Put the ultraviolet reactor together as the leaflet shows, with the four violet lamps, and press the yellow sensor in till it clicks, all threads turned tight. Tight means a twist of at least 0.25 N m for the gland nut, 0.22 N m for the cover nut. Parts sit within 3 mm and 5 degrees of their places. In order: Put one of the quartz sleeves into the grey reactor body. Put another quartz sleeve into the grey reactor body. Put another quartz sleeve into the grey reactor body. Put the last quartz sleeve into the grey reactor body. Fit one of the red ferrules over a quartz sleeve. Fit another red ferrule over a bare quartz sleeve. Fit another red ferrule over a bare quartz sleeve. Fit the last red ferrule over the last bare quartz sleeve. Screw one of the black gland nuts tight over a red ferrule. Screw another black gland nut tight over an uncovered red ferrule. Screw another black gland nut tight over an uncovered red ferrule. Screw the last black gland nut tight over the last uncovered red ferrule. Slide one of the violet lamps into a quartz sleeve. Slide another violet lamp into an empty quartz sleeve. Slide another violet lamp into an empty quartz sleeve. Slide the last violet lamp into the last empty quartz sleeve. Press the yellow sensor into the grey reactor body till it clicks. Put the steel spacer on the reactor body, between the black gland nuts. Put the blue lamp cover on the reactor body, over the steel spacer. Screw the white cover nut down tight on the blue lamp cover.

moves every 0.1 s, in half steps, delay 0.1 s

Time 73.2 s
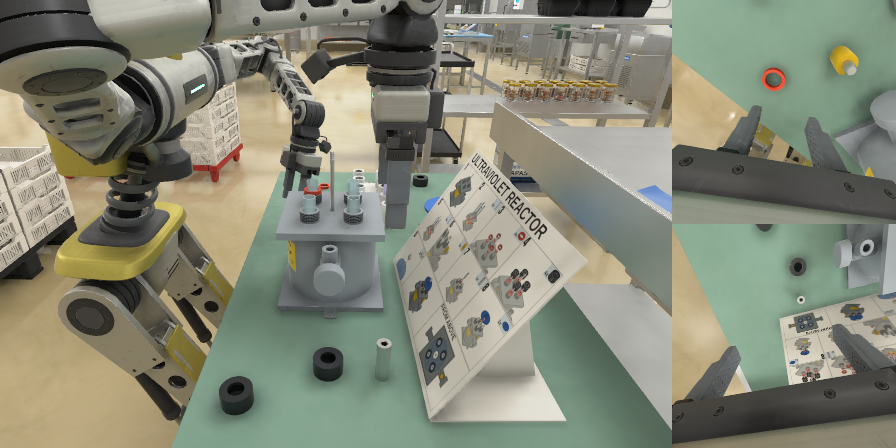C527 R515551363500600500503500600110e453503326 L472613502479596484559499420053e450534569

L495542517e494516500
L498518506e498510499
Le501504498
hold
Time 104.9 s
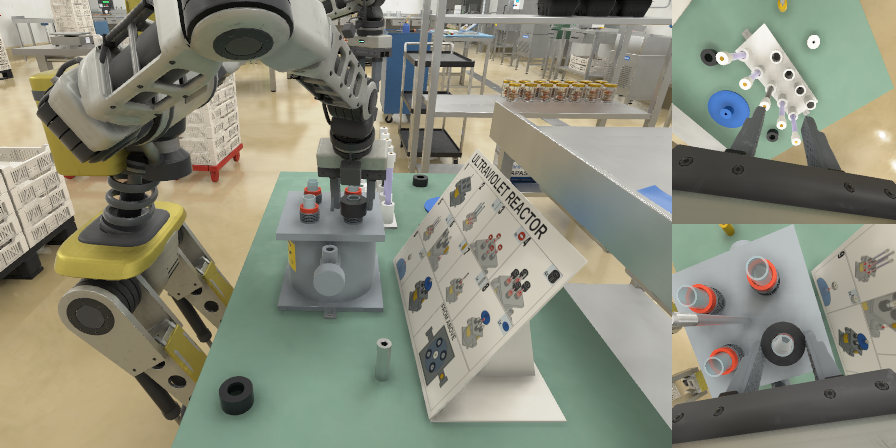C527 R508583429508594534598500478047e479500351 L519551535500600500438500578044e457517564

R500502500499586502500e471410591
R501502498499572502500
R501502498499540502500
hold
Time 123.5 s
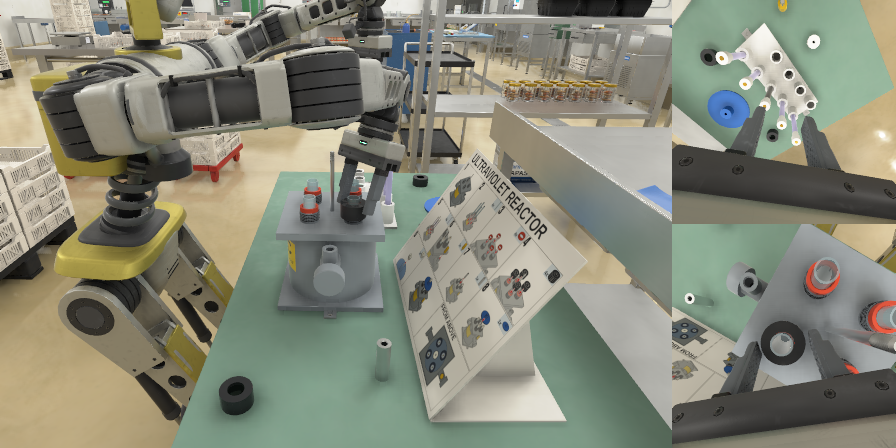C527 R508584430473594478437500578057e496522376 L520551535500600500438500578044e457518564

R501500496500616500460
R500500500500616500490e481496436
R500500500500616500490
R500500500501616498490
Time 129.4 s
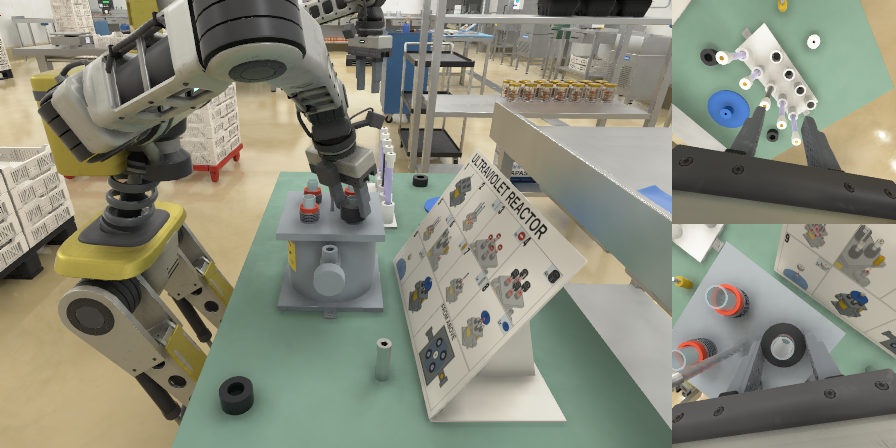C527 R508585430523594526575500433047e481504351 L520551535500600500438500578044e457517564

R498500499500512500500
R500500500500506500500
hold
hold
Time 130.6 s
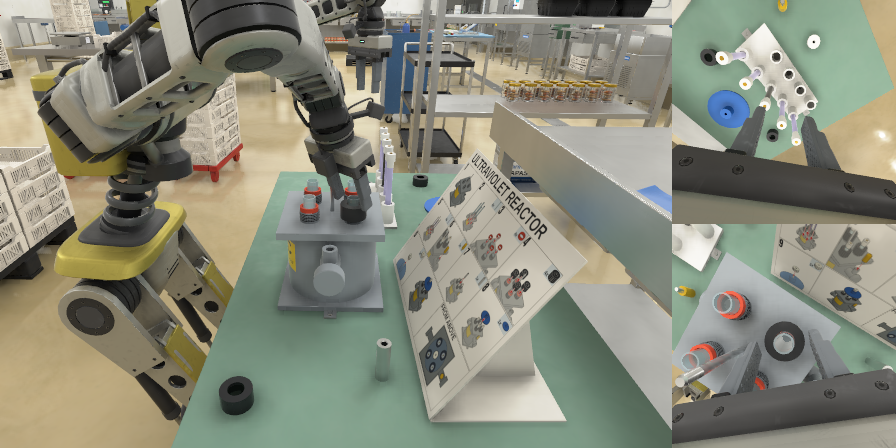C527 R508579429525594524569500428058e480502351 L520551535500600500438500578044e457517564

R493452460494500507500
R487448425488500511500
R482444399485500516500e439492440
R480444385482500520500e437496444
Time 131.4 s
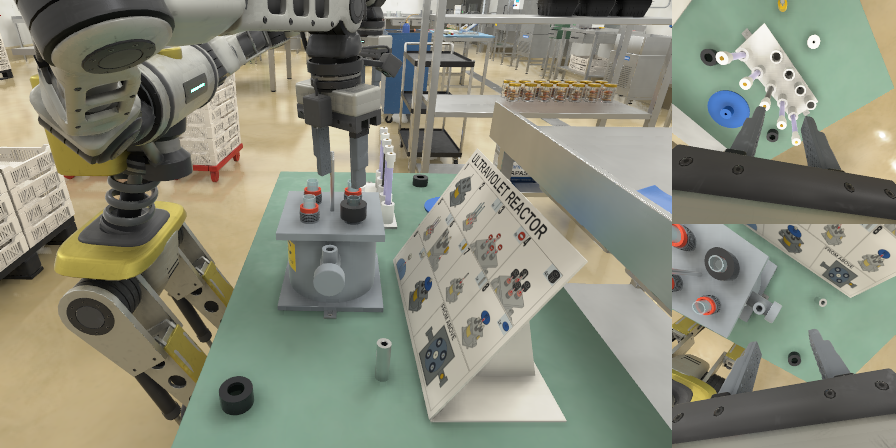C527 R501555392504600504570500428058e459500331 L520551535500600500438500578044e457517564

R493478452
R497490480
hold
hold
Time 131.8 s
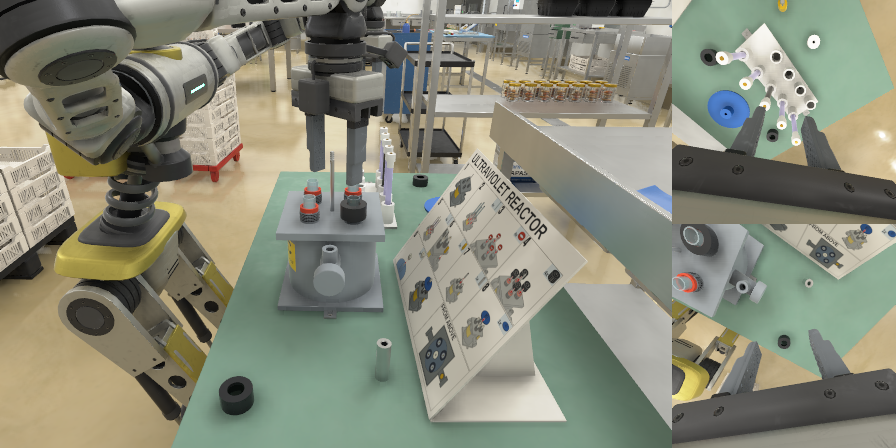C527 R499551383500600501570500428058e453501327 L520551535500600500438500578044e457518564

hold
B498500497
B492500487
B483500473
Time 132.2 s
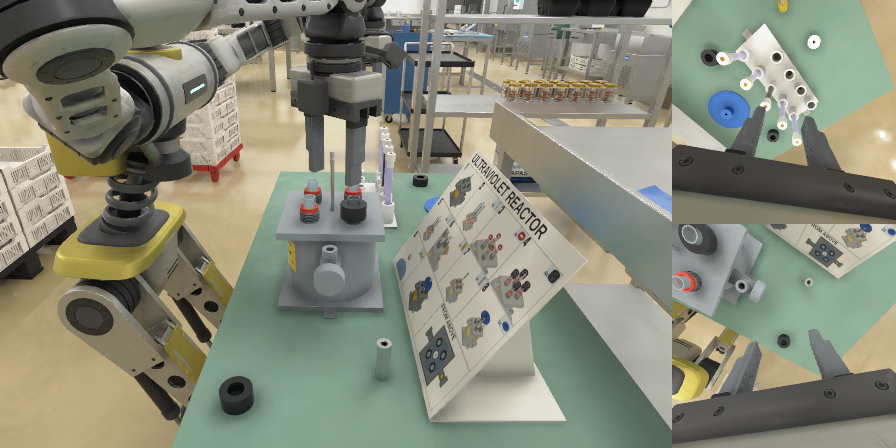C527 R499551383500600500569500428058e453501327 L520552534500600500438500579044e457518564

R497500497500502500500 B474501460
L499498498 B466502449
B460502440
R498498499 B456502433
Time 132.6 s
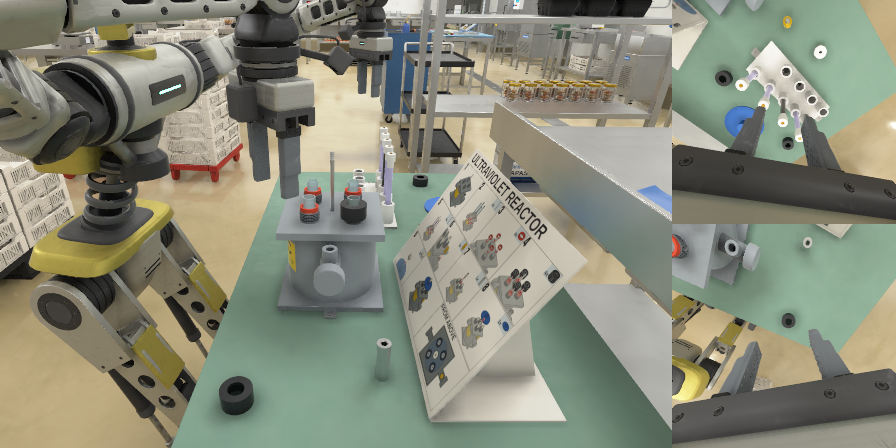C527 R477551372500600500558500419058e429501324 L519552520500600500449500586044e460518559

L499498498 B454503429
B454504428
B455503430
B458503434
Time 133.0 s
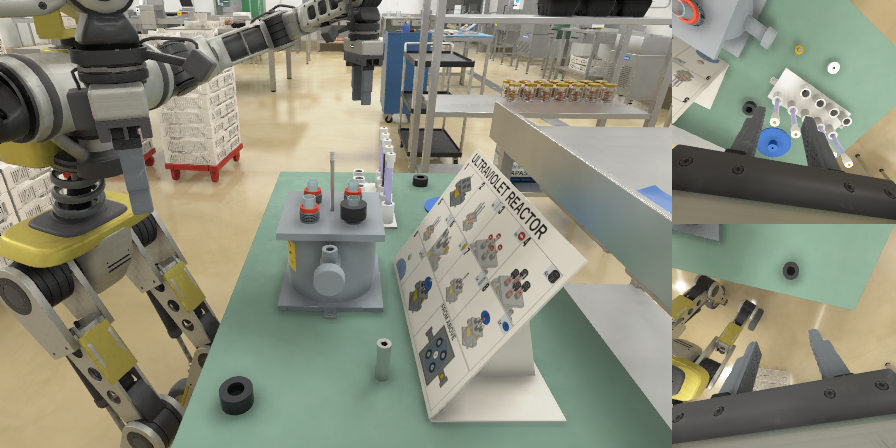C527 R440551363500600500539500408058e383501326 L513551498500600500469500595044e464517548

B463502441
B469502451
L501502502 B477501463
B485500477
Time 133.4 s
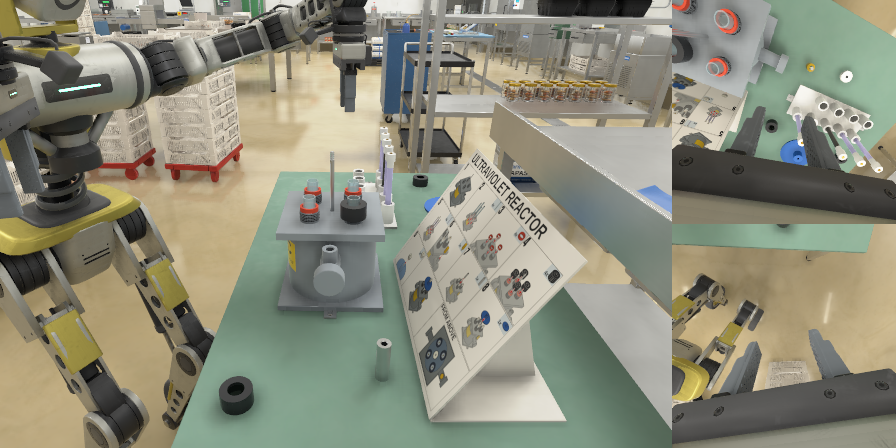C527 R413551361500600500524500403058e345501335 L505551483500600500484500599044e466517539

R504502501 B493500491
L502502501 B494500506
L503502503 B485500522
R499498502 B472499538
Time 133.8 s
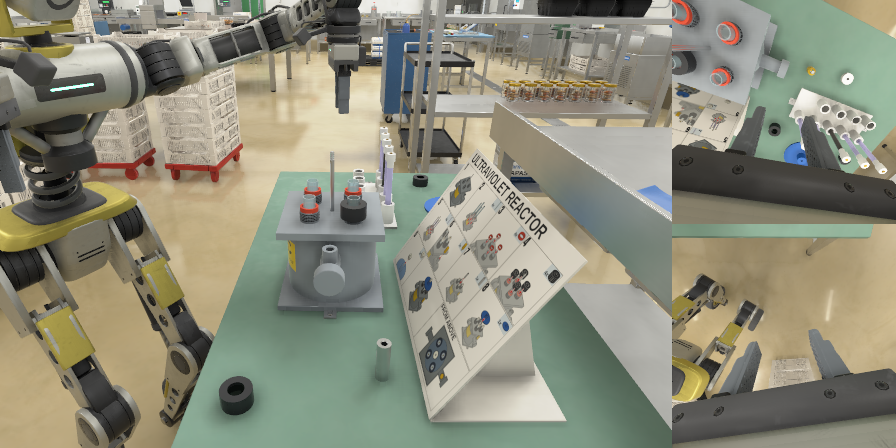C527 R406552363500600500521500402058e337501339 L502552482500600500487500599044e464518538

R497496503500498500500 L494496507 B461498551
R499498502 B453497561
L499500502 B450497566
B450497567
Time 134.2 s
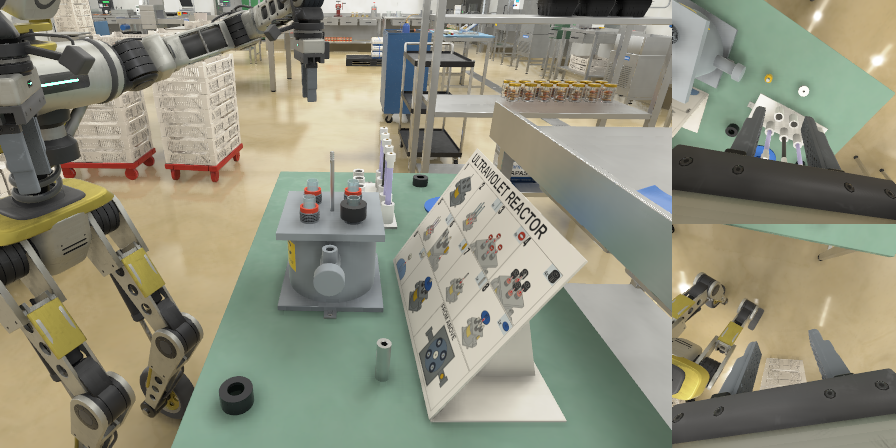C527 R406551380500600500538501408058e342501344 L480551514500600500471500596044e438518560

R500500500 B453497563
B459498555
B468499543
B479499528
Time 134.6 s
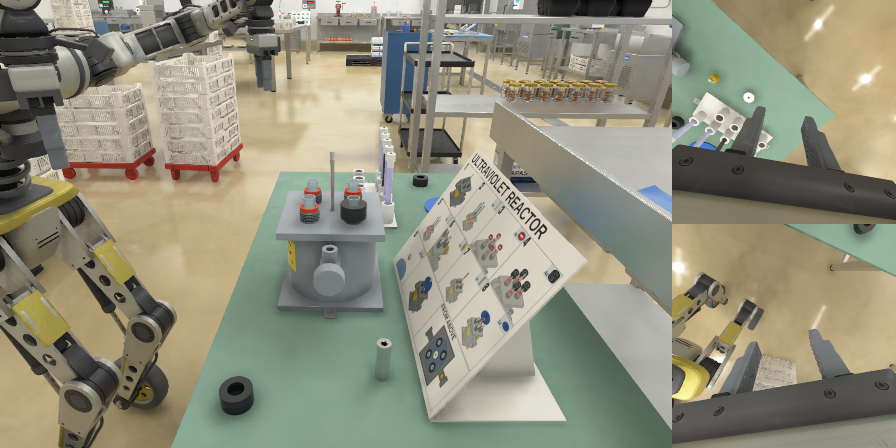C527 R402551399500600500554500416058e346501352 L450551544500600499454501589044e398518583

L503500497 B492499513
R501502496 L504500495 B506500511
B521501523
R504500501 B534501541
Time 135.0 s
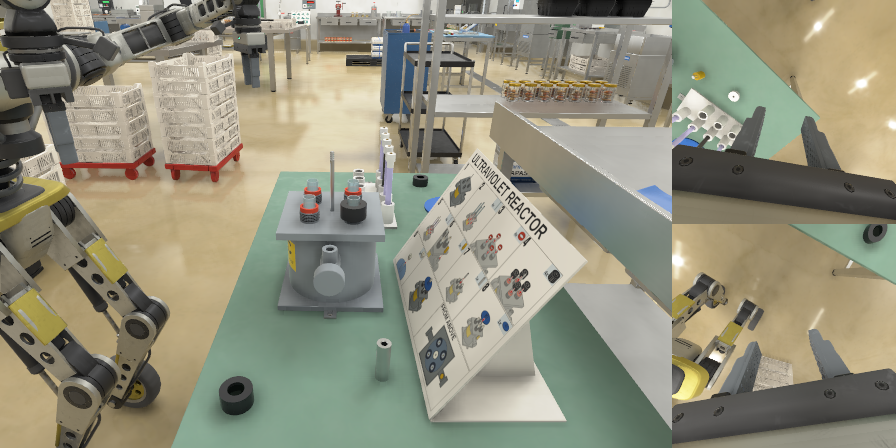C527 R404551402500600501559500419058e349501354 L444551550500600500449500586044e387518588

L503504503 B543502554
L501502502 B548503561
R501500502 B548503562
B543502556
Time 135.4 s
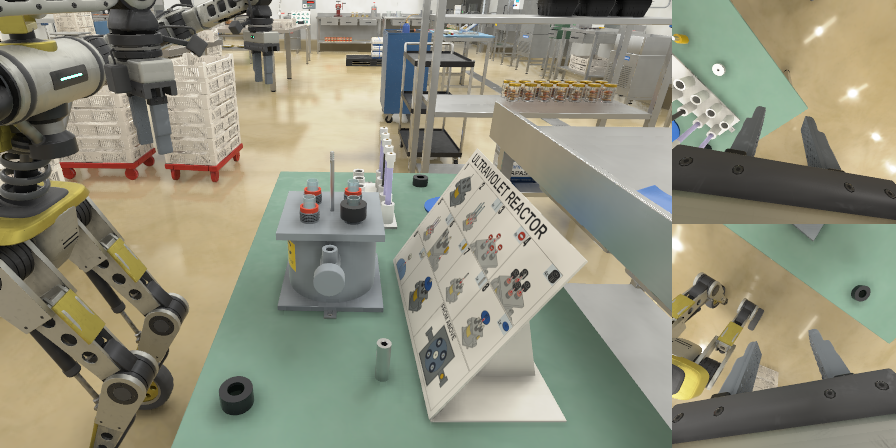C527 R435551415500600500572500430058e385501357 L450551568500600500435500576044e386518594

B533502543
B520501526
R497498497 L497498497 B508500508
R495500494 L499498496 B507500489
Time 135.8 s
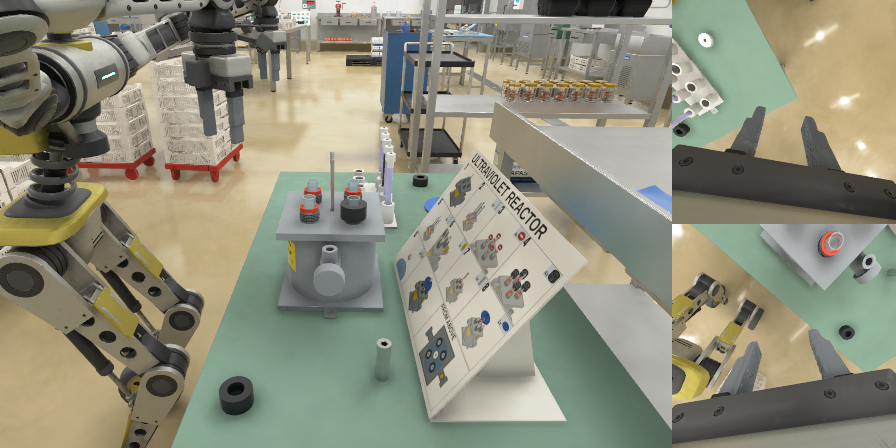C527 R454551427499600500579501439058e416501365 L451552580500600499427500568044e385518600

R497500497 B517500472
R502502499 B529499458
B539498446
R501502498500502500500 L503500497 B545497438
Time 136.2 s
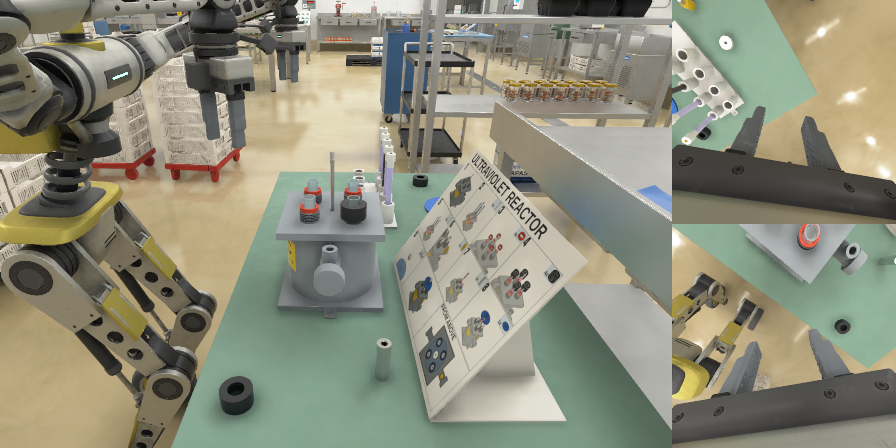C527 R457551418500600500573500431058e414501361 L470552571500600499434501575044e401518598

R501500498 B548497433
B548497434
B544498438
B537498447
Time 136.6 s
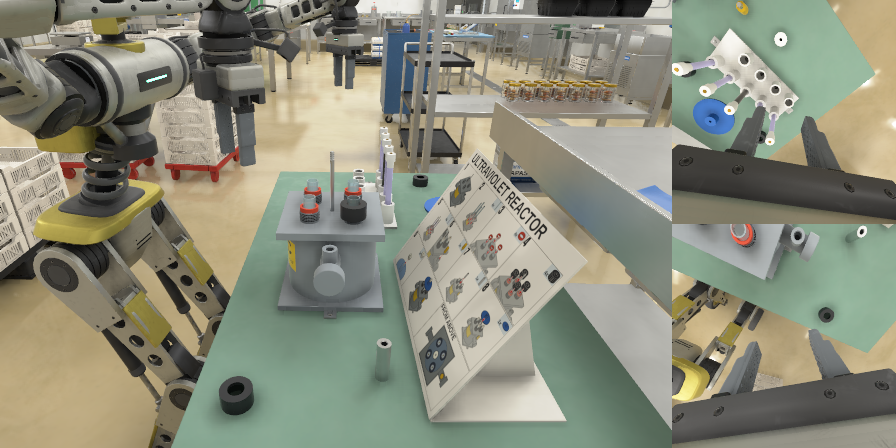C527 R465551399500600500557500418058e411501352 L509551546500600500451500587044e446518586

B529499459
B518499474
L497500503 B507500489
R499498504 L496498505
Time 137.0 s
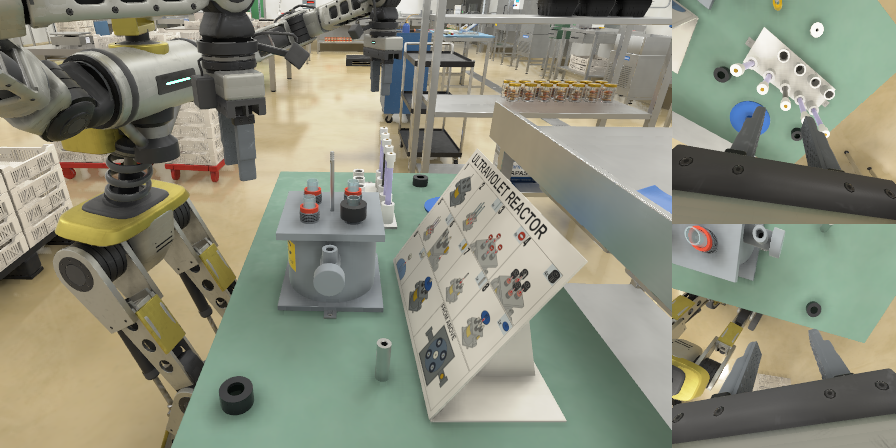C527 R467551388500600501547501412058e408501347 L527552529500600500461500592044e474517574

hold
hold
R501502498
hold
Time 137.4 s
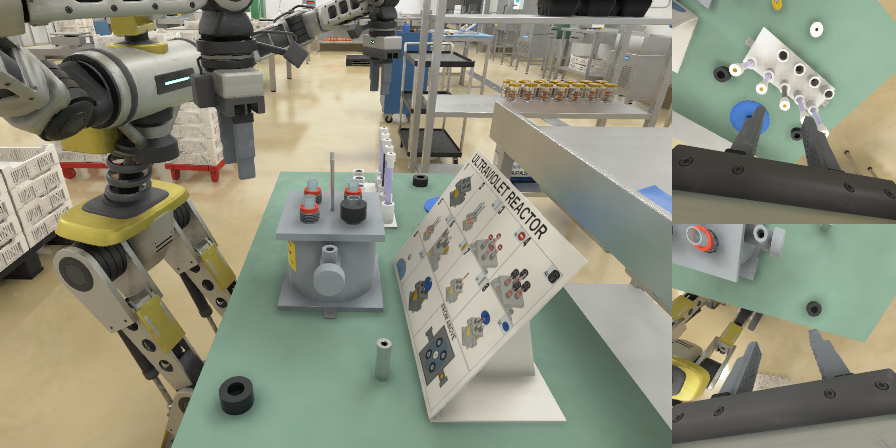C527 R467551389500600500547500412058e408501347 L527551530500600500460500592044e474518575

hold
hold
R501490482 L512506516501502498523
R505484456 L528518533504506495500
R509490421 L545540553505512491500
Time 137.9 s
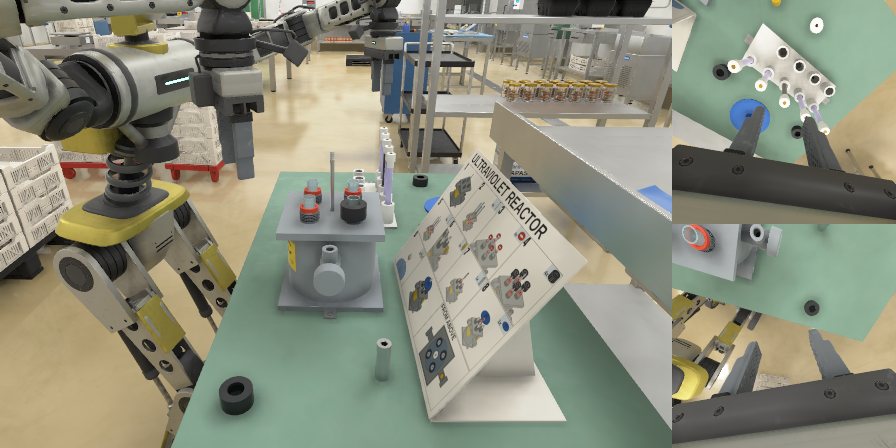C527 R467550387500600500547500412058e408502347 L528552532501600500461500592045e474518575

R512502389 L559558568504520487500
R515508373e474530484 L567570576505524483500
R514510375e482520490 L568576579506528479500
R510508397 L567580576505530476500
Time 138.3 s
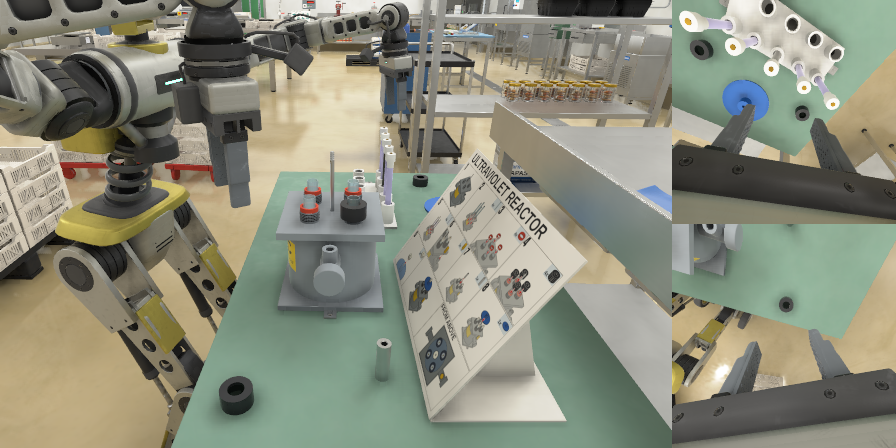C527 R470550362500600501547501412058e402508343 L542566548512599503476500597067e472523577

R508508425 L566580574504532474500
R505504462 L562584571502534473500
R502500488 L560590564500534473500
L556596558499530475500
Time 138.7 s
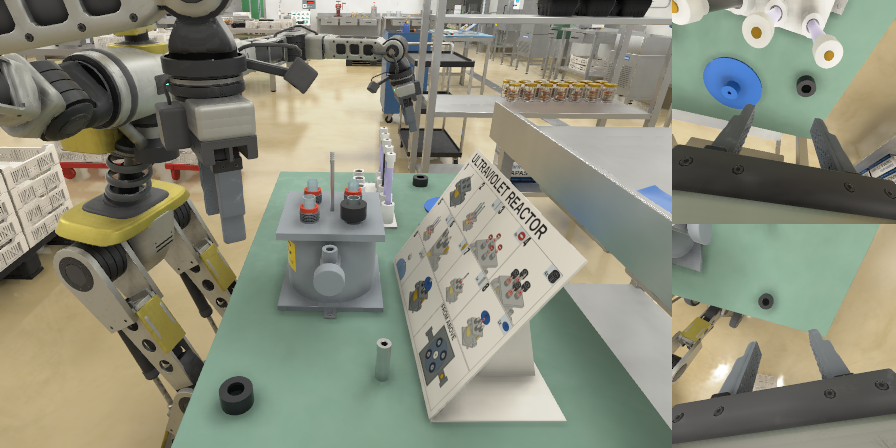C527 R471551348500600501547501412058e401510342 L555584563530595499501500600067e469529580

L550600550497528476500
L542606540496526478500
L534604533497522480500
L523586521498516485500e525536478
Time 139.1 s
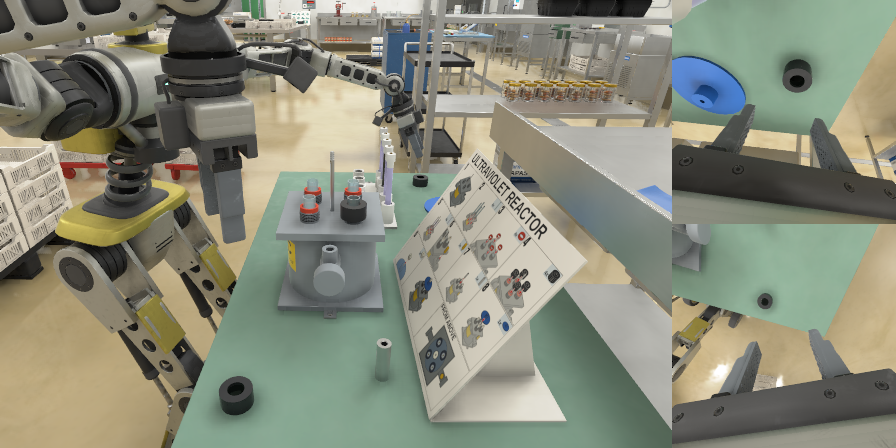C527 R471551348500600500547500412058e401510342 L565607574543590490522500598067e471536579

L512562510498510491500e516528482
L506532502e510516488
L502510501
L500502500501500498500
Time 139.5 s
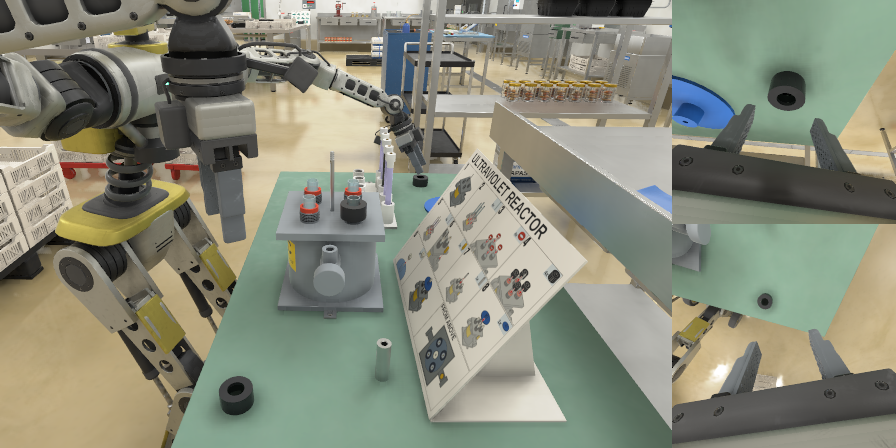C527 R472551348500600500547500412058e401510342 L568618576547587486528500596067e476542575

hold
hold
L499520498
L499540498498500499500
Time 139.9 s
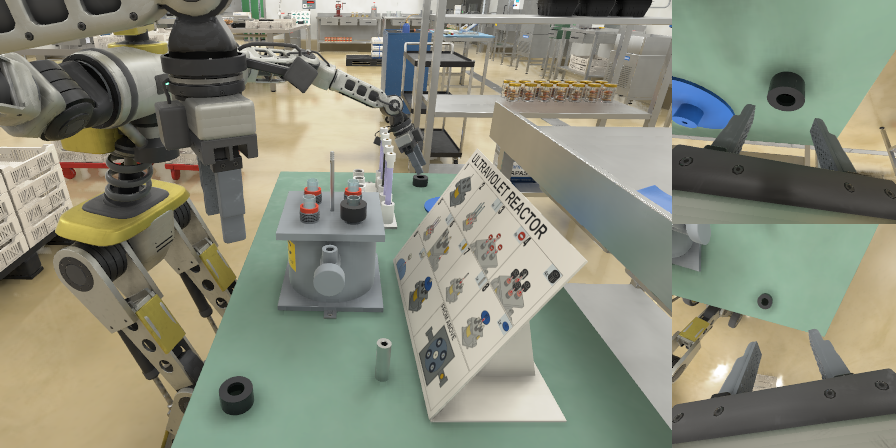C527 R471551348500600500547500412058e401510342 L568618576548587486528499596067e475542575

L498544499
L500536500
L500522500
hold
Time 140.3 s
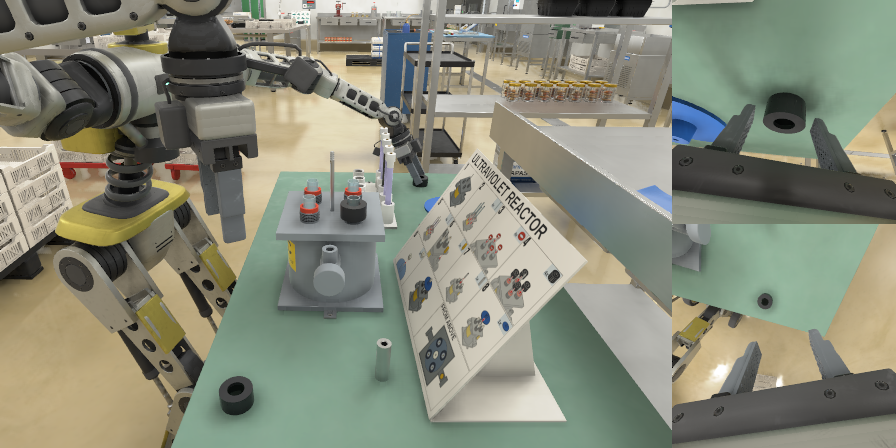C527 R472551348500600500547500412058e401510342 L567627576548586486528500596067e477547572

hold
hold
L500500500500500500460
L500500500500500500460
L500500500500500500460
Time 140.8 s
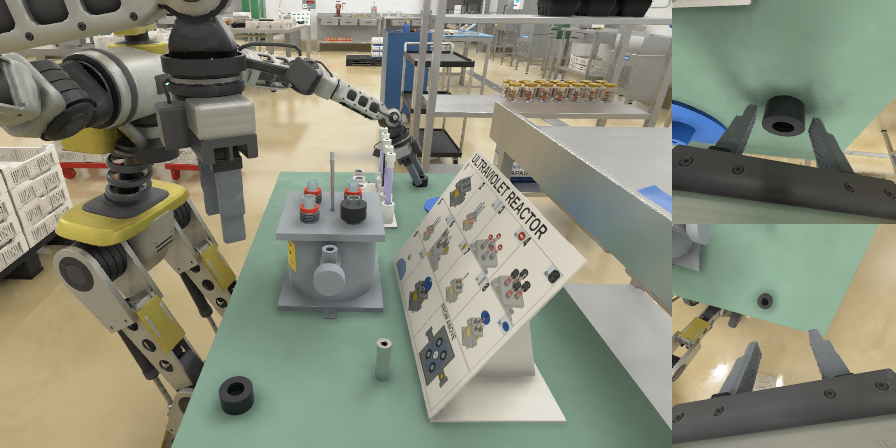C527 R472551348500600500547500412058e401510342 L567628576548586486528500596047e477548572

L500500500500500500490
L501482498500500500490
L501452498499500502490
L498418493
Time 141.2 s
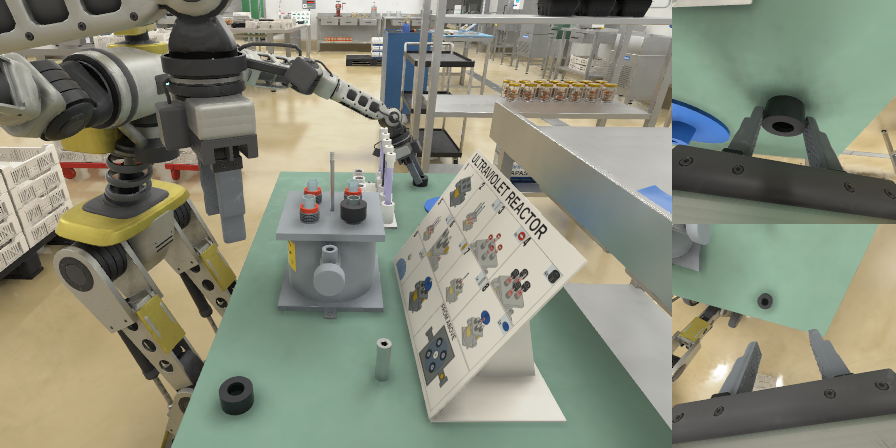C527 R472551348500600500547500412058e401510342 L567627576548586486528500596047e477547572

L492394483
L487384465
L482388449
L479398431
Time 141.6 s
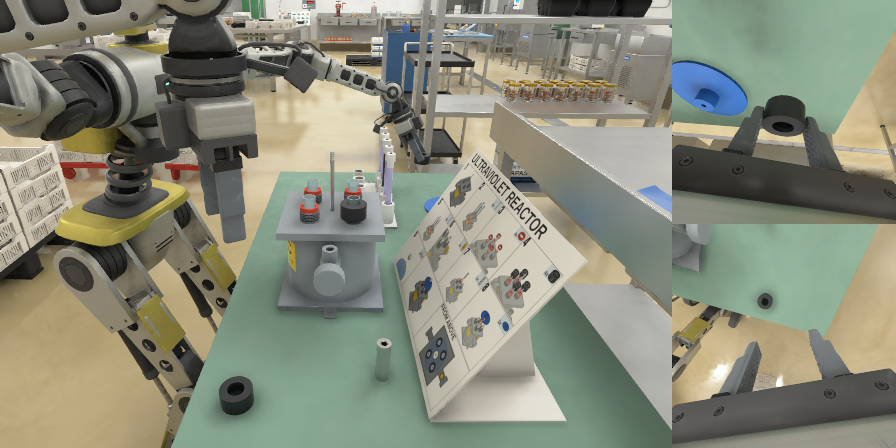C527 R471551348500600500547500412058e401510342 L566605572548587486528500596047e470536579

L473410415
L469426401
L465440392
L463452387500496500500e511484491
